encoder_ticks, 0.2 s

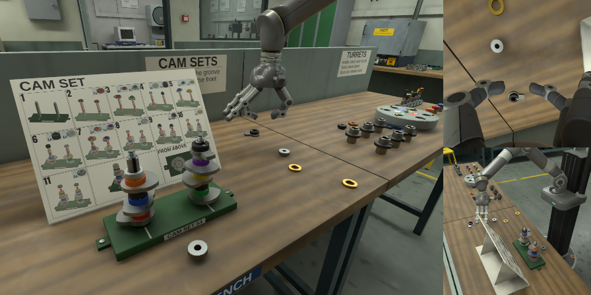R joints 33 43 32 84 -43 70 -70, 672 -121 109, 0 1 -100, 58 82 1, 44, tips 0 -35 157, 30 125 157, 0 33 160, -30 125 157. Torso joints 769. Camera 206 516 362, 65 -63 -43, -68 -73 3
2418,2540,2409,3007,1558,2846,1253,44,0,-35,157,30,125,157,0,33,160,-30,125,157,769

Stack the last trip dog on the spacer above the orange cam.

2387,2622,2364,2880,1554,2872,1334,44,0,-34,157,30,125,157,0,33,160,-30,124,157,769
